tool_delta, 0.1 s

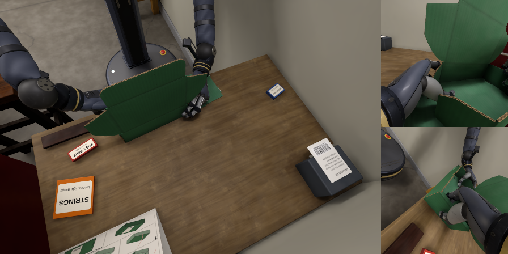R -221 592 291, 15 97 -17, 76 0 65, 6, tips 14 35 124, 24 58 125, 6 55 125, -10 43 56, -22 42 51. L -2 608 336, -63 52 -58, -45 37 82, 60, tips 21 -14 124, 23 -89 126, 6 -89 125, -10 -40 65, -22 -39 59. Base. Camera 631, 4 92 39, 100 -5 0

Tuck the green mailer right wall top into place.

R501499503500500500494t501507498i499496499m500499499r500500501l500500501 L495504502499499500522t488523497i500500500m500500500r500500501l500500499 B500500500
